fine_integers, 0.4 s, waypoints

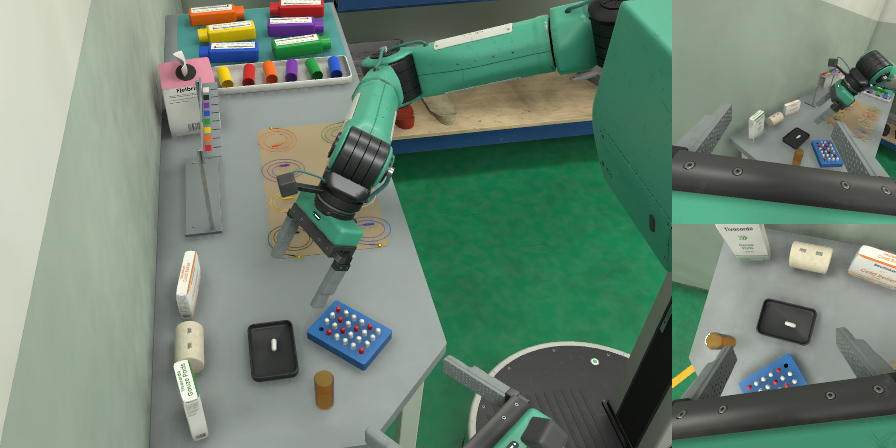R 653 12 152, 48 21 -85, 40 -92 0, 110. L 568 367 328, 59 -80 -12, -80 -59 -5, 110. Camera 705 751 950, -11 -72 -68, -99 15 -1
65338,1216,15219,-28618,-6041,-8041,10951,56754,36692,32762,17649,-9391,16101,11000

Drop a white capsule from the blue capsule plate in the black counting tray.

done
